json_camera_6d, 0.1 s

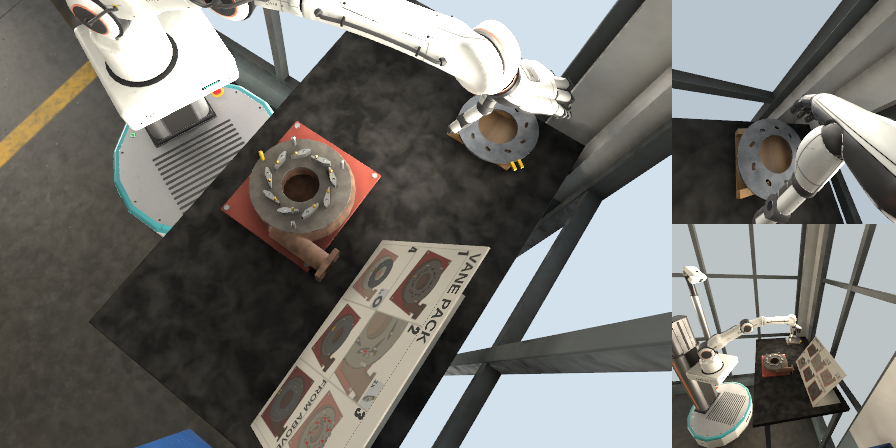R 339 -224 938, 1 32 95, 94 -32 10, 136, tips 21 -40 161, 30 172 160, 6 172 161, -18 173 157, -40 166 131. Base. Camera 881, 0 -32 -95
{"arm": {"position": [0.339, -0.224, 0.938], "rotation": [-0.331, -0.892, 0.306, 0.943, -0.316, 0.101], "gripper": 0.136, "thumb": [0.021, -0.040, 0.161], "index": [0.030, 0.172, 0.160], "middle": [0.006, 0.172, 0.161], "ring": [-0.018, 0.173, 0.157], "little": [-0.040, 0.166, 0.131]}, "base": [0.000, 0.000, 0.000]}

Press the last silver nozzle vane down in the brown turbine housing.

{"arm": {"position": [0.324, -0.217, 0.933], "rotation": [-0.331, -0.893, 0.306, 0.944, -0.316, 0.100], "gripper": 0.136, "thumb": [0.021, -0.040, 0.161], "index": [0.030, 0.173, 0.160], "middle": [0.006, 0.172, 0.161], "ring": [-0.017, 0.174, 0.156], "little": [-0.041, 0.169, 0.129]}, "base": [0.000, 0.000, 0.000]}
